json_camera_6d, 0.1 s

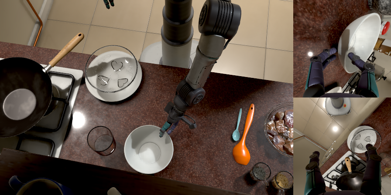R -134 -309 964, 6 37 93, 56 76 -34, 83, tips 0 -50 96, 8 49 97, -8 49 97. L 56 108 1005, -39 73 56, -56 29 -77, 22, tips 0 17 96, 8 -16 97, -8 -16 97. Camera 1034, -6 -37 -93
{"right": {"position": [-0.134, -0.309, 0.964], "rotation": [0.828, -0.538, 0.159, 0.557, 0.758, -0.340], "gripper": 0.083, "thumb": [0.000, -0.050, 0.096], "index": [0.008, 0.049, 0.097], "middle": [-0.008, 0.049, 0.097]}, "left": {"position": [0.056, 0.108, 1.005], "rotation": [0.727, 0.618, -0.298, -0.563, 0.289, -0.774], "gripper": 0.022, "thumb": [0.000, 0.017, 0.096], "index": [0.008, -0.016, 0.097], "middle": [-0.008, -0.016, 0.097]}}

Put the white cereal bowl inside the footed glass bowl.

{"right": {"position": [-0.134, -0.309, 0.964], "rotation": [0.828, -0.538, 0.159, 0.557, 0.758, -0.340], "gripper": 0.083, "thumb": [0.000, -0.050, 0.096], "index": [0.008, 0.049, 0.097], "middle": [-0.008, 0.049, 0.097]}, "left": {"position": [0.056, 0.109, 1.005], "rotation": [0.727, 0.619, -0.299, -0.563, 0.288, -0.774], "gripper": 0.021, "thumb": [0.000, 0.015, 0.096], "index": [0.008, -0.014, 0.097], "middle": [-0.008, -0.015, 0.097]}}
